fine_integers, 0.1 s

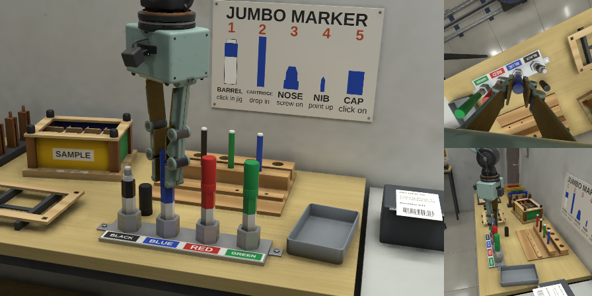R 752 -272 128, 0 0 -100, 55 84 0, 23. Camera -163 -594 508, 92 23 -33, 25 -97 2
75176,-27165,12822,-8942,-30083,-17,2329

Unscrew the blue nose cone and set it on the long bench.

75178,-27163,12819,-8931,-30080,-16,3359
